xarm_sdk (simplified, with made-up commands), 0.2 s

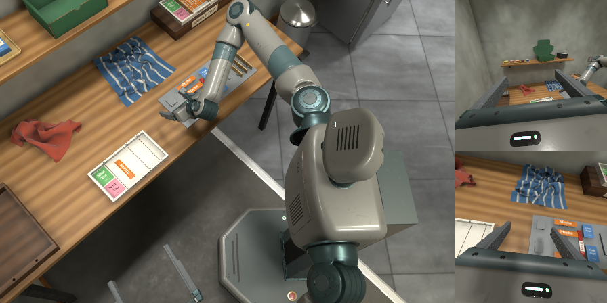R 488 -495 119, 47 -50 -73, -73 -69 -1, 110. L 525 196 589, 51 -86 -7, -85 -52 11, 128. Base. Camera 409 314 1496, -9 -40 -91, -100 4 8
right.set_servo_cartesian([487.6, -494.7, 118.9, -179.6, -43.3, -47.0])
right.set_gripper_position(727)
left.set_servo_cartesian([525.2, 196.0, 589.0, 121.6, -82.3, -0.5])
left.set_gripper_position(850)
base.move(0.0, 0.0, 0.0)

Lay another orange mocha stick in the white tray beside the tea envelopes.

right.set_servo_cartesian([444.5, -555.7, 111.3, -180.1, -47.4, -46.6])
left.set_servo_cartesian([525.3, 196.0, 589.0, 121.8, -82.3, -0.7])
